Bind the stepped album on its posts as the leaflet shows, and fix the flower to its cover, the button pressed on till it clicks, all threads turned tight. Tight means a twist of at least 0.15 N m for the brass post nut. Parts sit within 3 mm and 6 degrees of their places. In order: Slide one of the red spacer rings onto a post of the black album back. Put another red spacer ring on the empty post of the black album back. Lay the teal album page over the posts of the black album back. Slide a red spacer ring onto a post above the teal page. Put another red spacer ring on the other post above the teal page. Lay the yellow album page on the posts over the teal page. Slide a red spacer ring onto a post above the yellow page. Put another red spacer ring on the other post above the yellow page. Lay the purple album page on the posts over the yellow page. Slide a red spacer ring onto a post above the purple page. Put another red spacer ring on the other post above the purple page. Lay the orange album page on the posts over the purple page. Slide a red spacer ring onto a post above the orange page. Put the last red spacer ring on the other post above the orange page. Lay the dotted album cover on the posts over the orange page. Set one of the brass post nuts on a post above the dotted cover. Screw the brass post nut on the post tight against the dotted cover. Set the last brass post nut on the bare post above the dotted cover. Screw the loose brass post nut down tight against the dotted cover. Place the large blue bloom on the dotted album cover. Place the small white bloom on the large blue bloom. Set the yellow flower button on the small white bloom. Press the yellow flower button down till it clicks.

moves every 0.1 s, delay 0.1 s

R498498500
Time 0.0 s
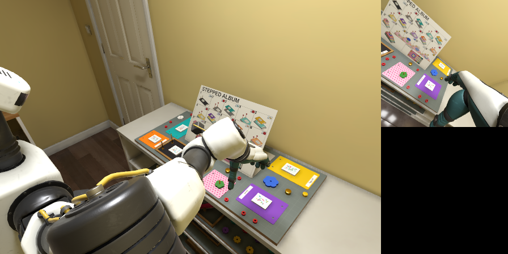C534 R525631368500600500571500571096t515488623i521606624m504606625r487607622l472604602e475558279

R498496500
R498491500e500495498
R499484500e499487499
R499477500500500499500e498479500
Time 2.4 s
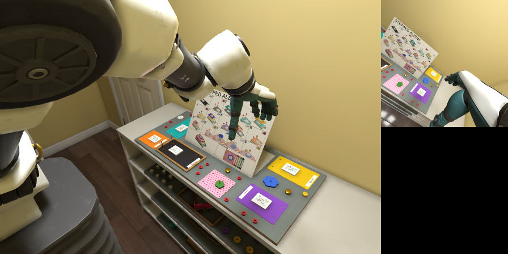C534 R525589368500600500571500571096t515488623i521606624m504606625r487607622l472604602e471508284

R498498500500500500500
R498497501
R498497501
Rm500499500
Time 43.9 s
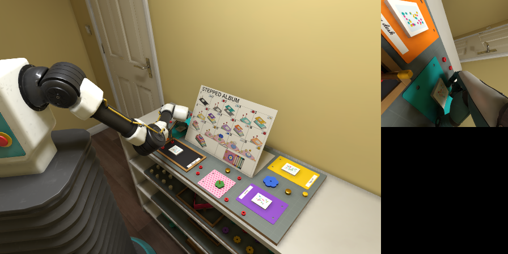C534 R473693526539585536431500573035t515512611i515581612m507544574r490540566l478539559e447632419

hold
R499500500t500499500i500497499
R499500499i501495499
Rt500501499i500499499
R499500499t501504499i500498499
Rt502507499i501496499m500500497r500500497l501501498
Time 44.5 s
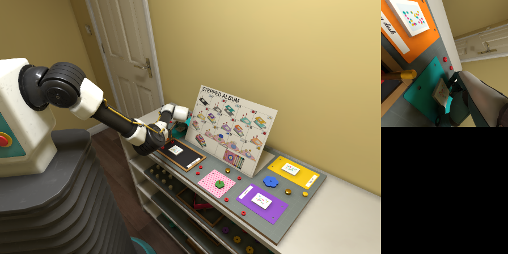C534 R473693526539585536431500573029t515516607i516576607m507544574r490540566l478539559e447632419

Rt502507499i501494499
Rt501507499m500500497r500500497l501501497
Rt501507498i501493498m500500497r500500497
R499496499m500500497l500500498
R498490499m500500497r500500497l500500498
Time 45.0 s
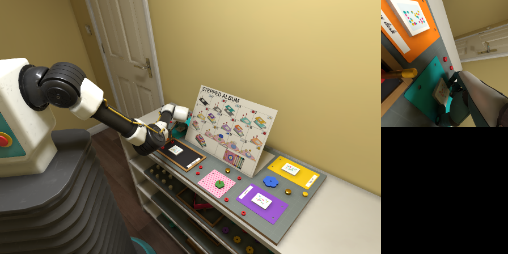C534 R473694526539585536431500573027t515518607i516576607m507544570r490540562l479540556e447632419

R496483499
R490480498m500500497r500500497l500501498
R481476494
R473471490m500500497r500501498l500501498
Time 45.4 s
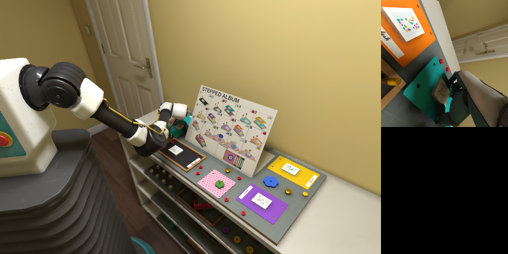C534 R471689526539585536431500573026t517518607i516576607m507544567r491540559l479540554e448632417

R468465485500502500500
R466461480500507500500
R469463478500514500500m500501498r499501499l500501499
R475468479500522500500
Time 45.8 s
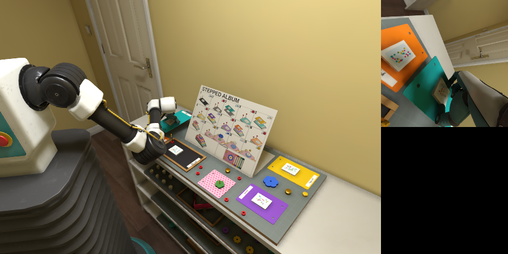C534 R459675520540585535434500575026t517518607i516576607m507544564r491541557l478541552e448634408

R483474480500528500500
R488479480500530500500r500501499
R492484479500530500500
R496488478500530500500
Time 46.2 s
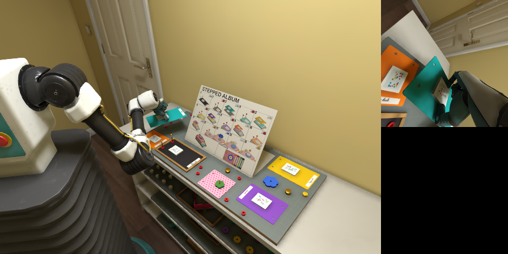C534 R451664511550585519465500594027t517518607i516576607m507545562r490542556l478542551e435641404

R498492477499530500500
R500495477499530499500
R502498477499530499500
R503501476499529499500
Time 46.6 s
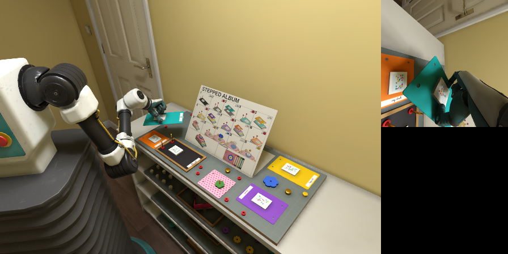C534 R450660499552585494513499599027t517518607i516576607m507545562r490542556l478542551e418646405

R506504475499529500500
R508506475499529500500
R513508473499530499500
R517511470499529499500
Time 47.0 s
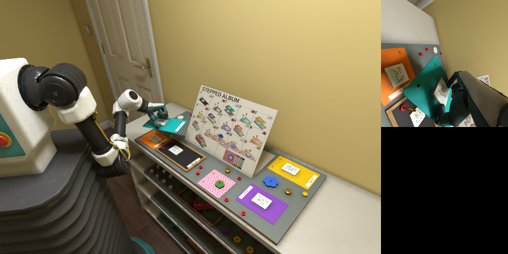C534 R452662489546585475548500588027t517518607i516576607m507545562r490542556l478542551e415646405

R524514467499522500500
R529517465500511500500
R531517467
R527514474
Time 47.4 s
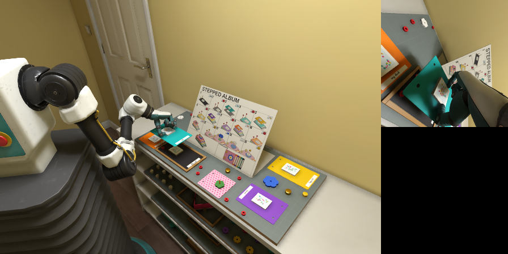C534 R461668475537585462572500569027t517518607i516576607m507545562r490542556l478542551e424645399

R522511482
R515508488t498506498r500501500
R509504494
R503501498
